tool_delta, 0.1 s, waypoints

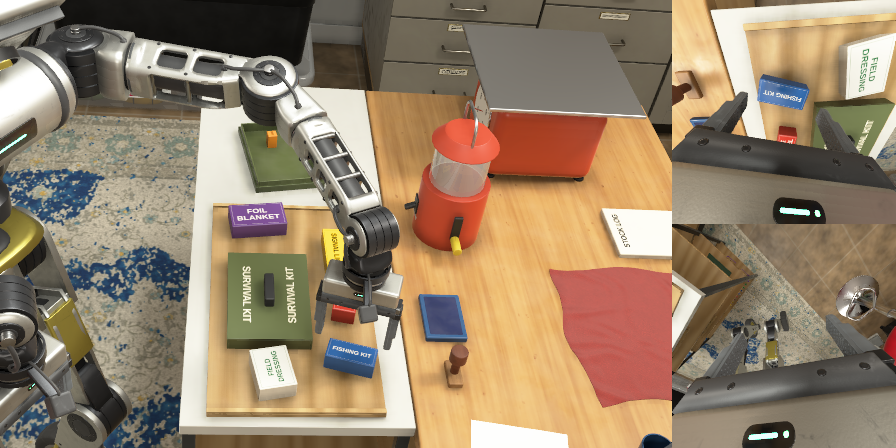R -264 963 671, 0 100 0, -48 0 -87, 110. L 142 1081 970, -1 100 0, -98 -1 21, 96. Base. Camera 1162, 7 66 75, 99 -11 0

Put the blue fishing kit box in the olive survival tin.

L501500512500500500500 B500500500
